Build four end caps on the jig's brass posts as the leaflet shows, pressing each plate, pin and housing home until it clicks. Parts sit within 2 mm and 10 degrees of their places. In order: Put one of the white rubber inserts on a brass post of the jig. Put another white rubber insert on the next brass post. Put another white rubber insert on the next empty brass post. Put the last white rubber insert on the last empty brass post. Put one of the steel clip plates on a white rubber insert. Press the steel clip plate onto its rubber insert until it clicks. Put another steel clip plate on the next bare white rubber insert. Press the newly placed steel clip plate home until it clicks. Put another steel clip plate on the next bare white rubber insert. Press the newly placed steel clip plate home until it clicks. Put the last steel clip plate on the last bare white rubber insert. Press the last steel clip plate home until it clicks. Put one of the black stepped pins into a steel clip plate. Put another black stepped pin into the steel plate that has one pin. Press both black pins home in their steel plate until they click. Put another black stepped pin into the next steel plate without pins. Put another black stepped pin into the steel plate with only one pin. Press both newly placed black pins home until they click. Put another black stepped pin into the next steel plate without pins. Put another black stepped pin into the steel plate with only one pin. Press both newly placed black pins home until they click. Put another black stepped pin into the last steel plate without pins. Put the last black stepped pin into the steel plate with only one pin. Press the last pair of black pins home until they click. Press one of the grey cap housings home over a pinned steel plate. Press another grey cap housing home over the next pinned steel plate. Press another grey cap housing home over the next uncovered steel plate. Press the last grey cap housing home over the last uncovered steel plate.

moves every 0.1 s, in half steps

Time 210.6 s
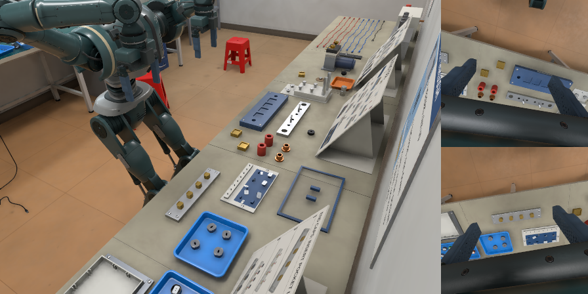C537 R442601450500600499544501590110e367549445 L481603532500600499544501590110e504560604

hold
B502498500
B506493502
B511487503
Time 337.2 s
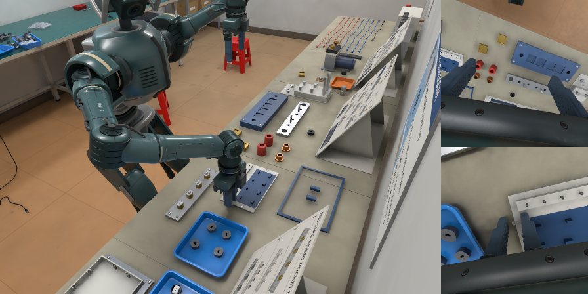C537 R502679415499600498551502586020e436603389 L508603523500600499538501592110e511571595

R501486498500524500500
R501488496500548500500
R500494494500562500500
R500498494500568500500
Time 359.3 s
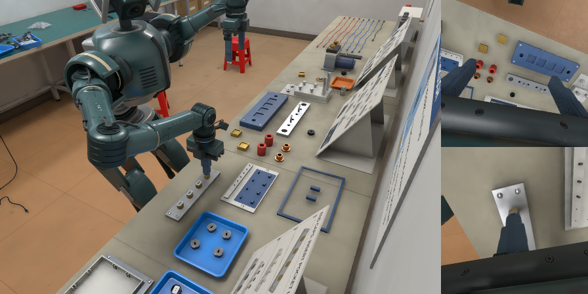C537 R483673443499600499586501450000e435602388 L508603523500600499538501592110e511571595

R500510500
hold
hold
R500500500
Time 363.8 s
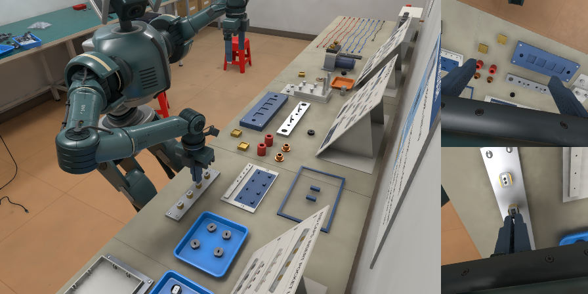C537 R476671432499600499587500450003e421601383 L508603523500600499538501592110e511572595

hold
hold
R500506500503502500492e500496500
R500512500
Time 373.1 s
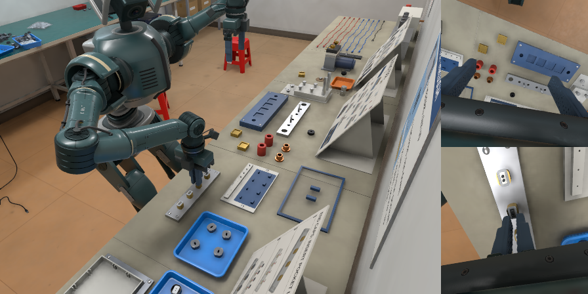C537 R476673431499600500586501449008e421601383 L508603523500600499538501592110e511572595

R507500511
R502500504
hold
R500500500500500500492
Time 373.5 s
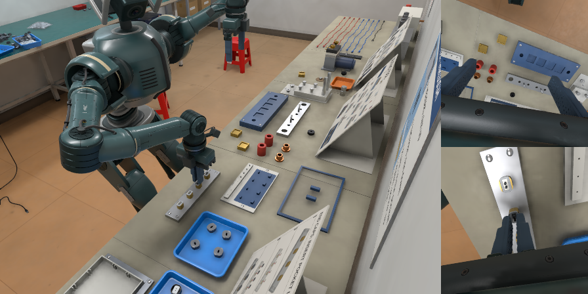C537 R476673433499600500586501449008e423601384 L508603523500600499538501592110e511572595

hold
hold
hold
hold
R500504500
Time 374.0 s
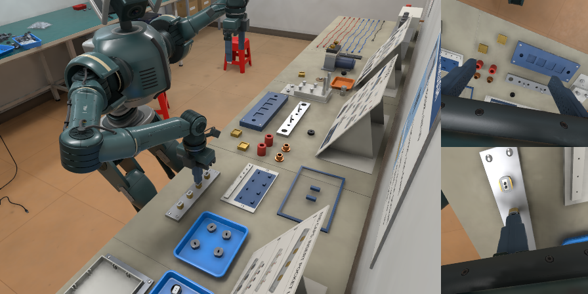C537 R477673433499600500586501449000e423601384 L508603523500600499538501592110e511572595

R500506500
R500508500
R500510500
hold
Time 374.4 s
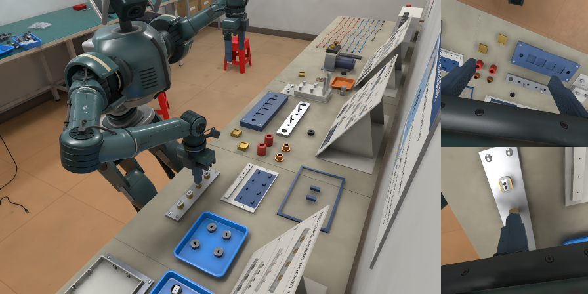C537 R477673433499600499586500449000e423601384 L508603523500600499538501592110e511572595

hold
R500498500
R504488501502500501510
R523484507500500500509
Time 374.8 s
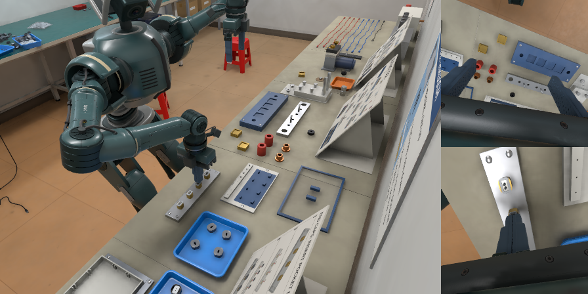C537 R478672433499600500586501449004e423601384 L508604523500600499538501592110e511572595

R547486513
R575494519
R596498523
R603502527
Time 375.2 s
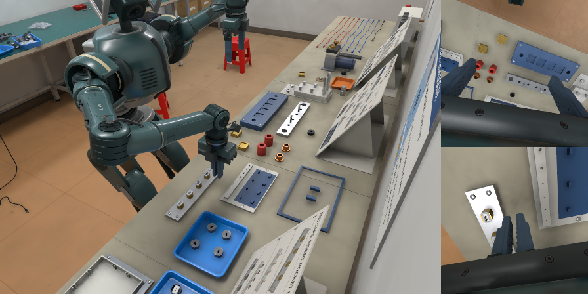C537 R495671437498600499586501449008e437601389 L508603523500600499538501592110e511572595

R601506526
R577516521500500497500e560504540
R548522512 Le502496501
R523518504e515508513
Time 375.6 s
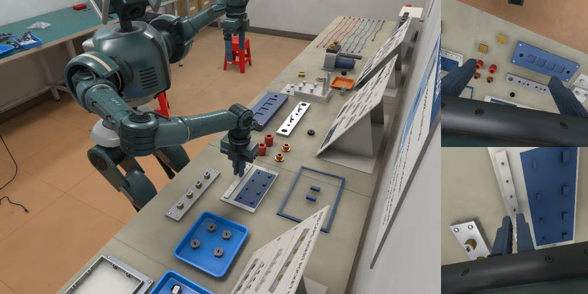C537 R510674441499600499586500449008e451602398 L508603523500600499538501592110e511572595

R507514501
hold
hold
hold
R500508500
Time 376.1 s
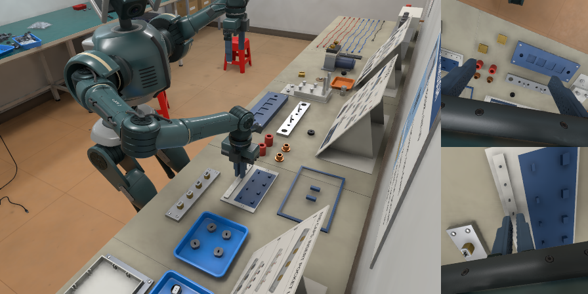C537 R510675441499600499586500449008e451603398 L508603523500600499538501592110e511571595

R500514500
R500514500
R500510500
hold
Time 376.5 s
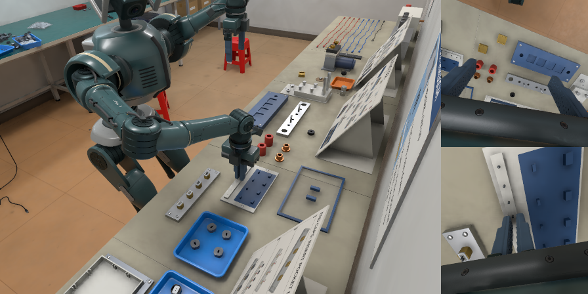C537 R510678441500600499586500450008e451605399 L508603523500600499538501592110e511571595

hold
hold
R500500503
hold
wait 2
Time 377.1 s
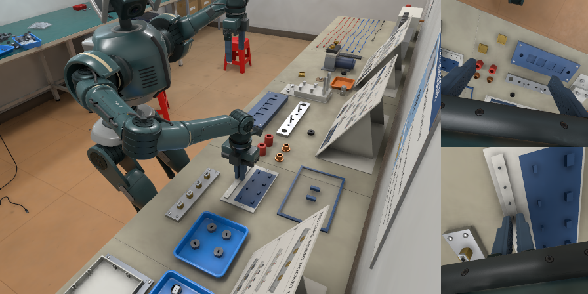C537 R510678441500600499586500449008e451605399 L508603523500600499538501592110e511571595

R500500500502498501497
hold
R500500500500500500500
hold
hold
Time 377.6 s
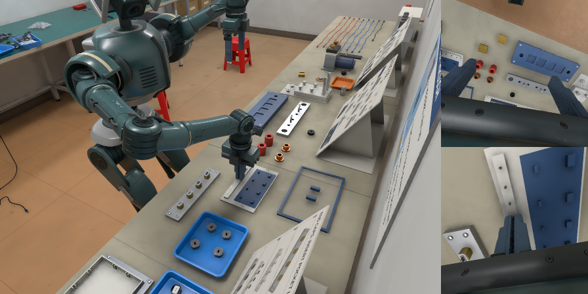C537 R510678441499600500587501450003e451605399 L508603523500600499538501592110e511571595

R500500500500500500496
hold
hold
R500492500500500500508
R497482497
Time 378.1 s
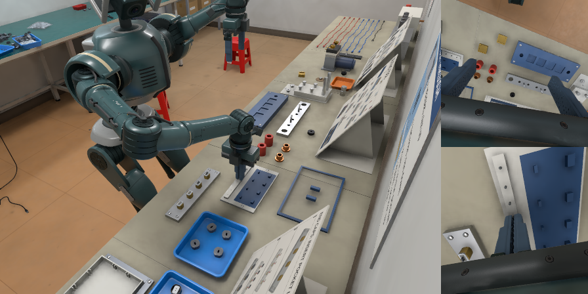C537 R510677441499600500587501450002e451604399 L508603523500600499538501592110e511571595

R487472494
R470468485500500500508
R444474471
R418484457
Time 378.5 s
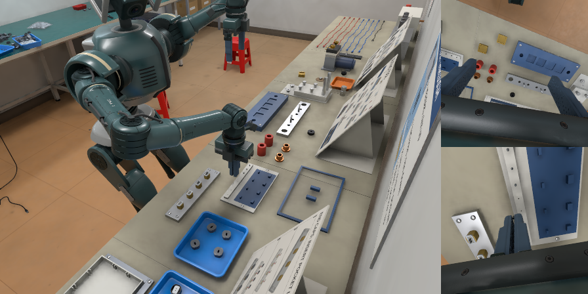C537 R503671438500600500587500450003e445601394 L508604523500600499538501592110e511571595

R406492450
R404496450
R402498451
R408498454499502502500
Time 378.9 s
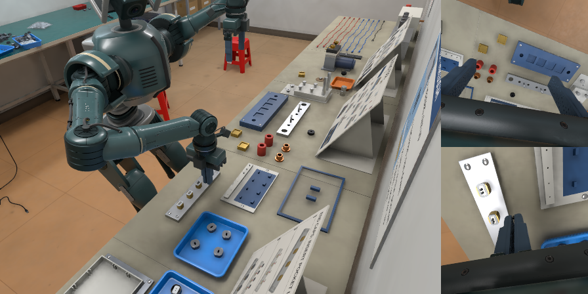C537 R482670427500600500587500450003e423600384 L508604523500600499538501592110e511571595

R426500464
R450504473
R473508485
R491510495
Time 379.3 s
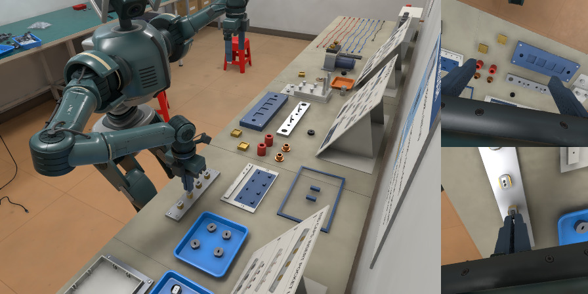C537 R470670421499600500586500449003e409601381 L508603523500600499538501592110e511571595

hold
hold
R502500501
hold
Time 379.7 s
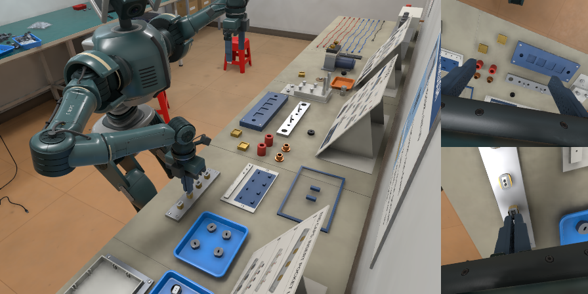C537 R470671421499600499586500449003e409601381 L508603523500600499538501592110e511571595

hold
hold
R500506500500500500492
R500510500501498498500
R498510499
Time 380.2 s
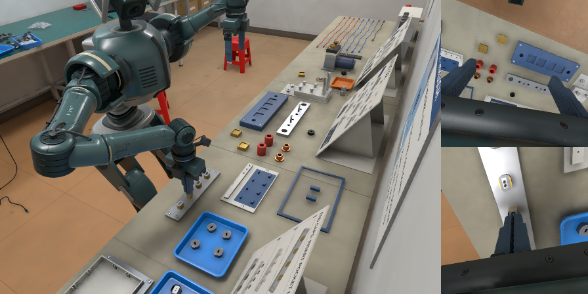C537 R470673421500600500587500450002e409601381 L508603523500600499538501592110e511571595

R498508499
R500510500
R500510500
R500508500
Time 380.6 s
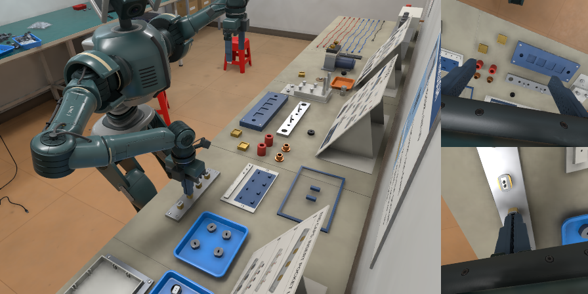C537 R470674421500600500587500450002e409602381 L508603523500600499538501592110e511571595

R500506500
R500506500
hold
hold
R500504500
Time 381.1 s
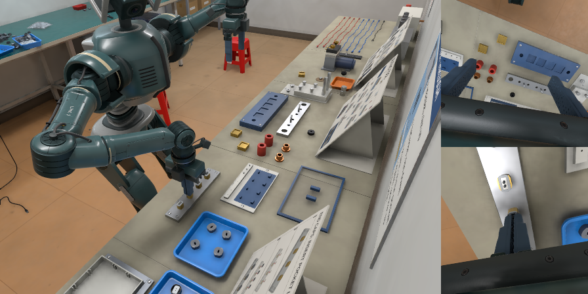C537 R470674421500600500587500450002e409602381 L508603523500600499538501592110e511571595

R500502500
hold
R500502500500500500510
R500502500500500500507
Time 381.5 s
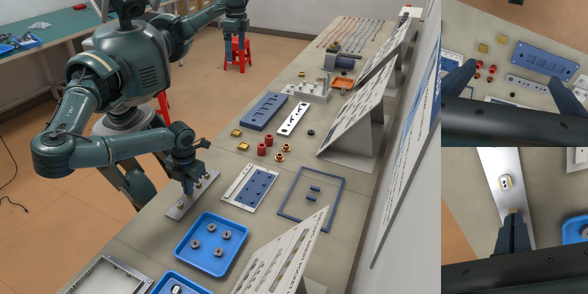C537 R470675421500600500587500450008e409602381 L508604523500600499538501592110e511571595

hold
hold
hold
hold
R500492500
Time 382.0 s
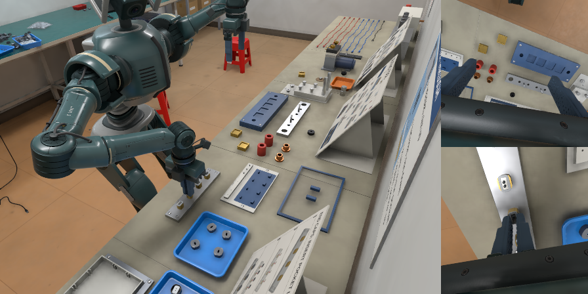C537 R470675421500600500587500450008e409602381 L508603523500600499538501592110e511571595

R503484503e504488501
R515482510 Le500500500
R531486519e540492505
R552490531e568492510
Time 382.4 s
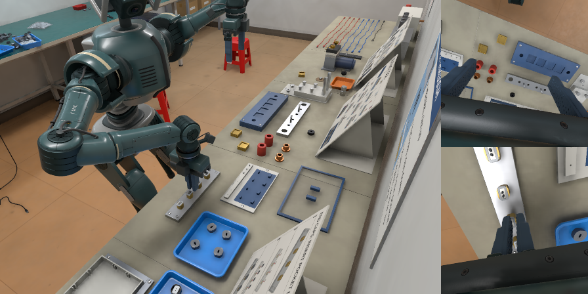C537 R475671424500600500587500450008e413601382 L508603523500600499538501592110e511571596

R571494539
R579498546
R582498549500500500500
R582502549
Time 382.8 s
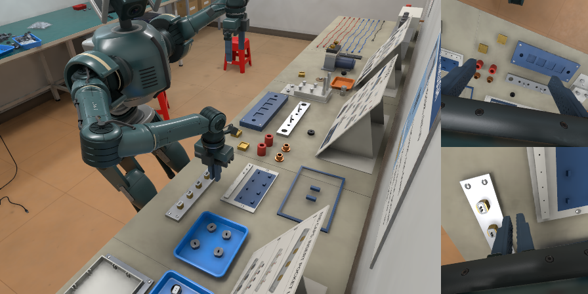C537 R492671434499600500587500450008e433600387 L508603523500600499538501592110e511572595

R582502549
R581504547
R574508542
R555514531
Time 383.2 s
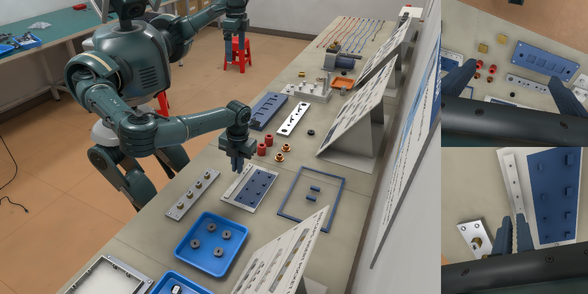C537 R509672444499600500587501450008e450602398 L508603523500600499538501592110e511572595

R536518520
R516518509
R504512501
R498506499
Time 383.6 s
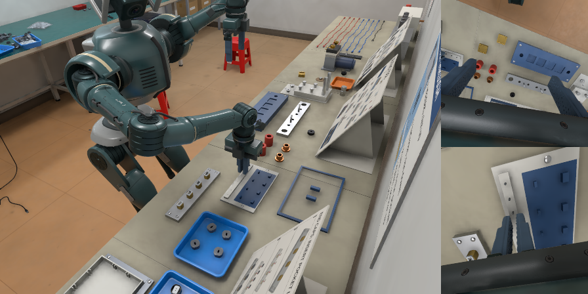C537 R513675445499600500587500450008e454604401 L508603523500600499538501592110e511572595

hold
hold
hold
R502508501
R502516501e505500504
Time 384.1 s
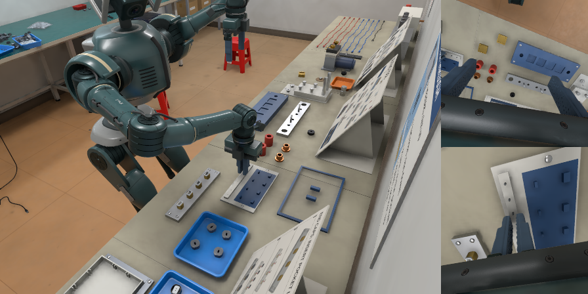C537 R513676445500600500587500450008e454605401 L508603523500600499538501592110e511572595

R500514500
R501508498
hold
R500502500
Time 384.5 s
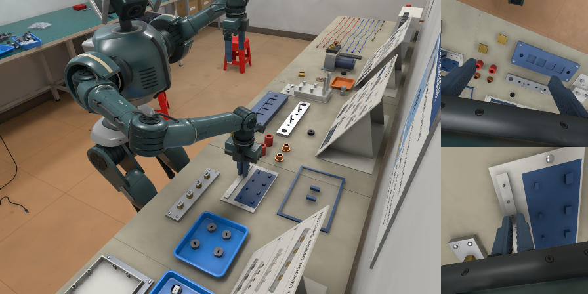C537 R513678445500600500587500450008e455605402 L508603523500600499538501592110e511572595

hold
hold
hold
R499500502
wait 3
R500500500502502501497
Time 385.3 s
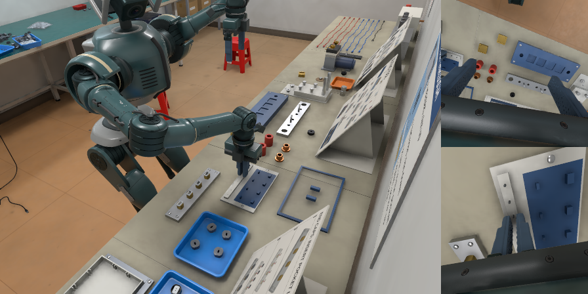C537 R513678445500600500587500450008e455605402 L508603523500600499538501592110e511572595

hold
R500500500500500500500
hold
hold
hold
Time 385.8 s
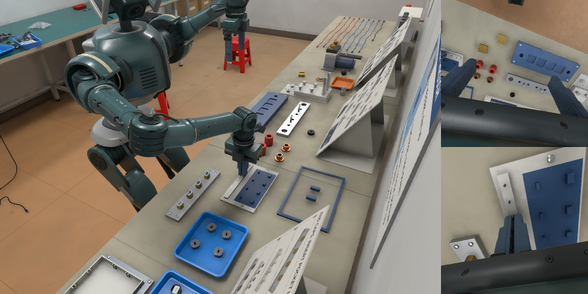C537 R512678445499600500586501450003e455605402 L508603523500600499538501592110e511572595

R500492500500500500496
R498484499
R490474494
R478468486500500500508
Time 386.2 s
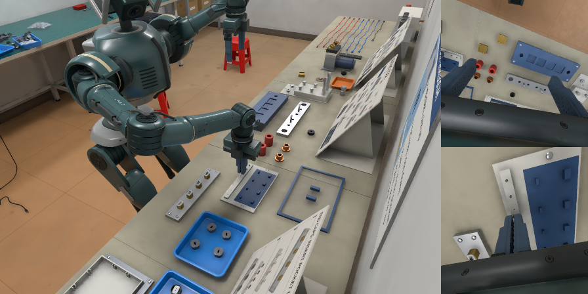C537 R511674444500600500586500450002e454603401 L508604523500600499538501592110e511572595

R454474471
R430484456
R418490449499500502508
R415494449
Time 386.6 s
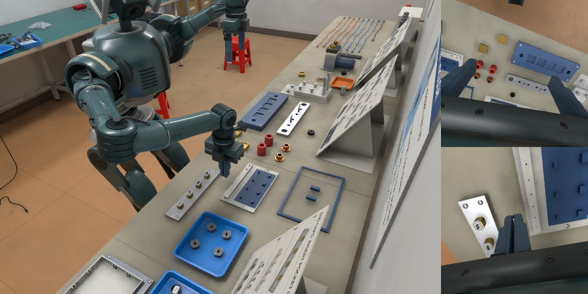C537 R495670435500600500586500450003e440601391 L508603523500600499538501592110e511572595

R415498449
R415498449
R416498450
R424500454
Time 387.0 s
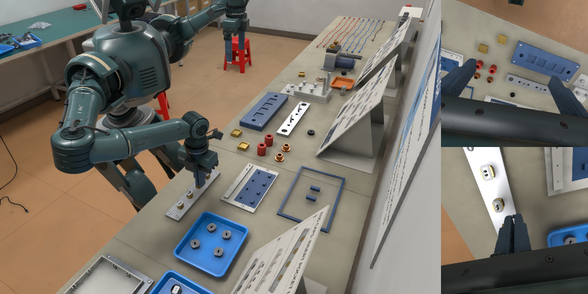C537 R477670424500600500586500450003e419600383 L508603523500600499538501592110e511572595

R440502462e424494488
R457504474 Le500496500
R478508486e473498498
R493510496 Le498504499
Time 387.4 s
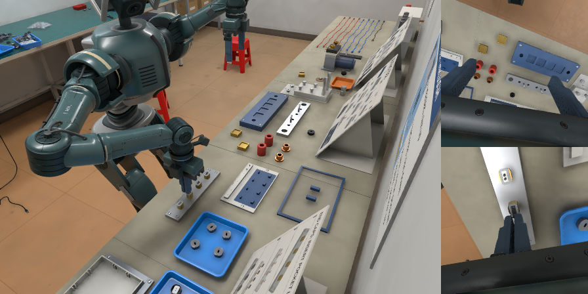C537 R469670420499600500586501450003e407601381 L508603523500600499538501592110e511571596

Re500496500
Le500506497
Re500492500
Le500506497
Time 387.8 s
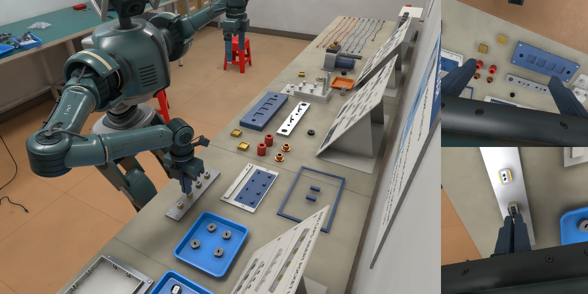C537 R469671420499600500586501450003e407601381 L508603523500600499538501592110e511571596

Re500492500
Le498504499
Re500494500
Le501508498
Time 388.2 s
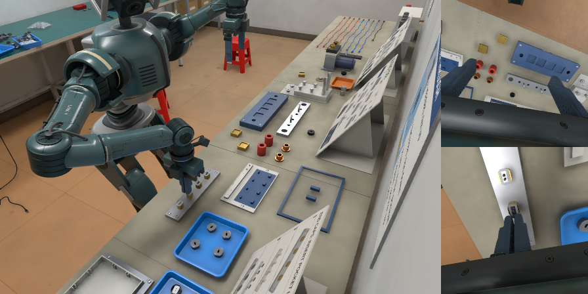C537 R469671420499600500586501450003e407601381 L508603523500600499538501592110e511570596

Re500494497
hold
hold
hold
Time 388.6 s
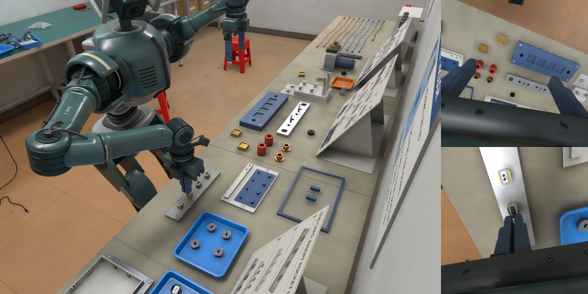C537 R469671420499600500586501450003e407600381 L508603523500600499538501592110e511572595

R501508498500498500492
R501512498
R500512500
R500508500
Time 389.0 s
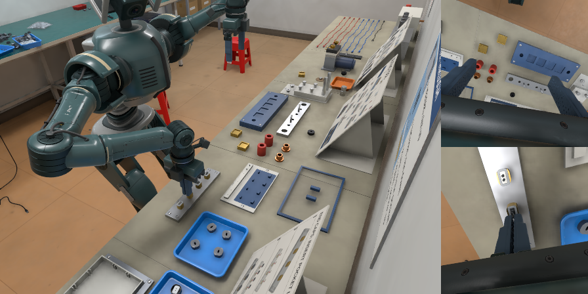C537 R469673420499600500587501450002e408601381 L508603523500600499538501592110e511572595

R500508500
R500508500
R500508500
R500508500
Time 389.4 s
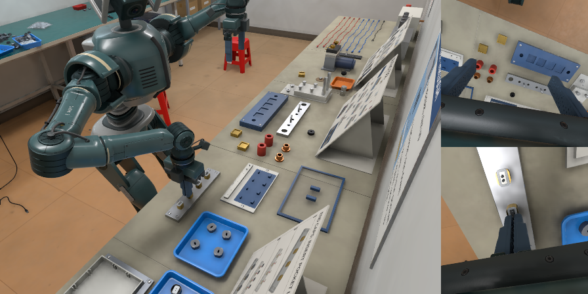C537 R469674420499600500587500450002e408601381 L508603523500600499538501592110e511572595

hold
hold
R500504500
R500502500
hold
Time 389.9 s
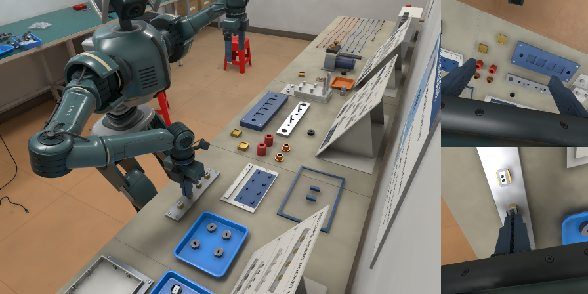C537 R469674420499600500587501450002e408602381 L508604523500600499538501592110e511572595

R500502500502500501510
R500502500500500500507
hold
hold
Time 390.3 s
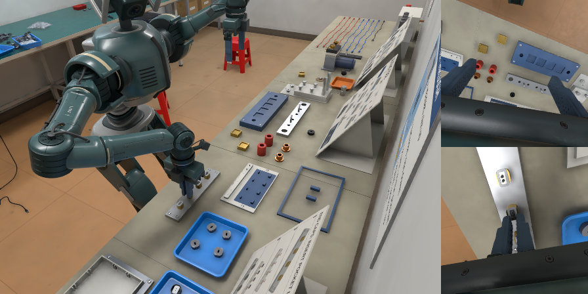C537 R469675420499600500587501450008e408602381 L508603523500600499538501592110e511572595

hold
hold
R500492500
R500486503
R504490508
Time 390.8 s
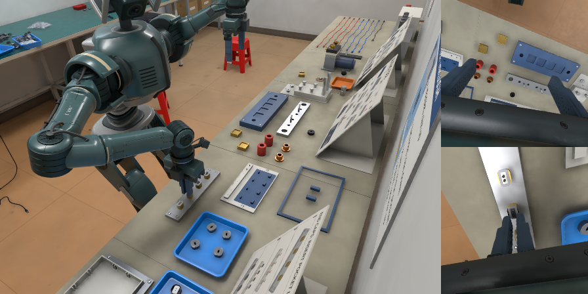C537 R469673420499600500587501450008e408601381 L508603523500600499538501592110e511572595

R507498514
R507500511
hold
hold
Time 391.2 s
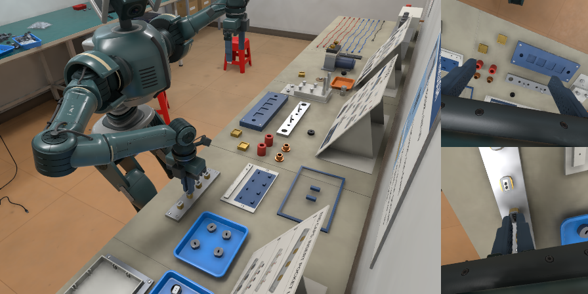C537 R470673422499600500587501450008e410601381 L508603523500600499538501592110e511572595

R500500500501500498492
hold
hold
hold
hold
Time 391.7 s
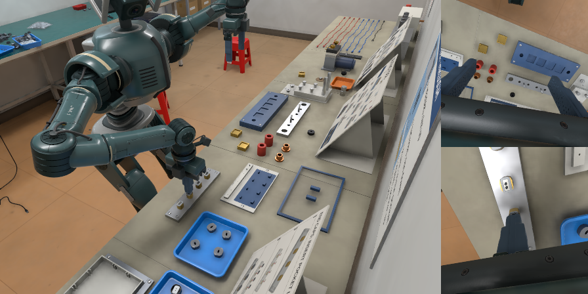C537 R470673422500600500587500450000e409601381 L508603523500600499538501592110e511572595

R501504498
R501506498
R500508500
R500510500
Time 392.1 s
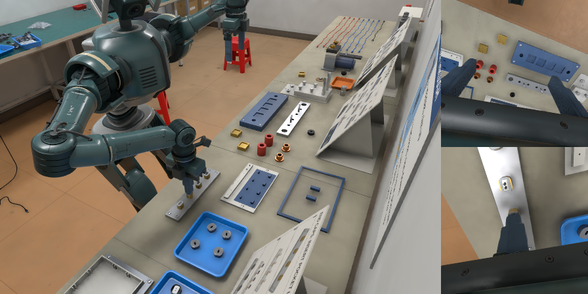C537 R470673422500600500587500450000e409601381 L508603523500600499538501592110e511572595

hold
hold
R499500502
R500488503500500503510
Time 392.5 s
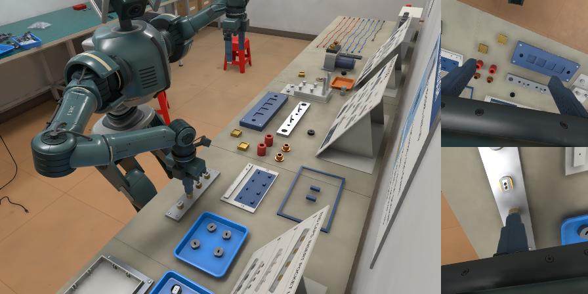C537 R470673422499600500587501450000e409602381 L508604523500600499538501592110e511572595

R517484511502500501509
R537486524500500500500e547490506
R559494539e576490515
R576498549e596498523
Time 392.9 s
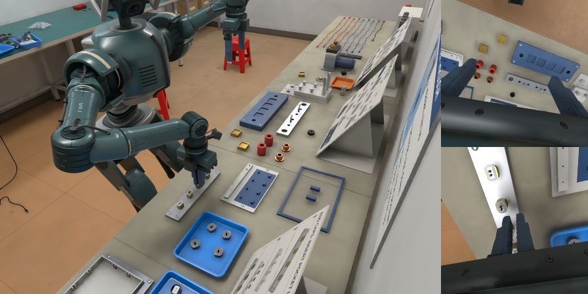C537 R480670428499600500587501450008e420600383 L508603523500600499538501592110e511571595

R583500554e598502533
R585498554e595502539
R587500555
R586502557
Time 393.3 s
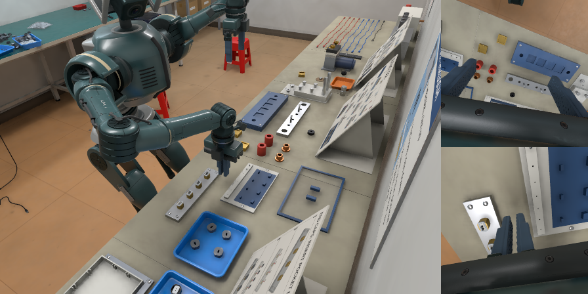C537 R499671440499600500587501450008e441601391 L508603523500600499538501592110e511572595

R584502555
R577508552
R560514538500502497500
R539520522
